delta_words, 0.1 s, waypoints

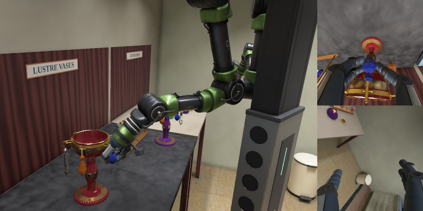R 553 221 1629, 21 50 84, 41 -83 39, 126, tips 0 -75 146, 12 74 147, -12 74 147. L -137 419 783, -38 87 32, -61 2 -79, 21, tips 0 19 145, 12 -20 147, -12 -18 146. Base. Camera 1395, 2 27 96, 100 -6 0

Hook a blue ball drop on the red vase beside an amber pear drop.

R right 0 tipaway 0i500500500m500500500 L left 10 down 2 away 8 tipnear 1 cw 4 tipright 2 close 14t500488496i500514495m500507498 B500500500
